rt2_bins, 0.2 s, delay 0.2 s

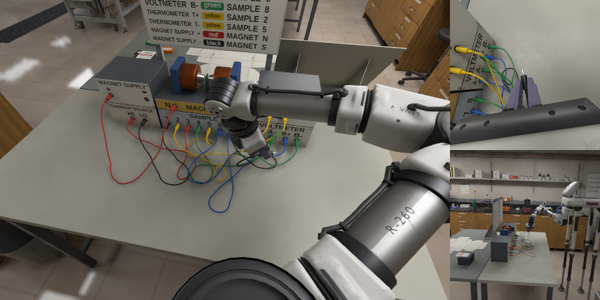R 653 -10 143, 21 -47 -86, -92 -40 0, 11. Base. Head 12 49. Camera 247 16 598, 65 14 -75, 21 -98 0

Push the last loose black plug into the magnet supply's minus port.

0 136 167 128 128 127 155 254 128 128 128 128 128
